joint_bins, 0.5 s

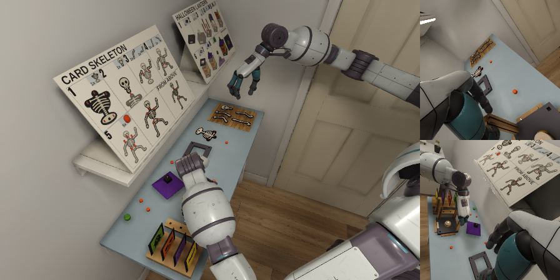R joints 99 25 -69 88 91 -72 -12, 727 88 422, -1 0 -100, 28 96 0, 45, tips 21 25 153, 30 90 155, 6 91 154. L joints 32 52 -12 101 72 -67 -48, 663 401 136, 19 11 -98, -52 85 -1, 16, tips 21 -31 153, 23 -82 154, 9 -54 82. Torso joints 526. Base. Camera 161 769 958, 55 -48 -69, -63 -77 3

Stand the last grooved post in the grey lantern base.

128 128 128 128 128 128 128 96 128 128 128 128 128 128 128 128 128 130 130 129 131 130 125 131 33 128 126 128 128 128 128 128 127 131 128 128 128 128
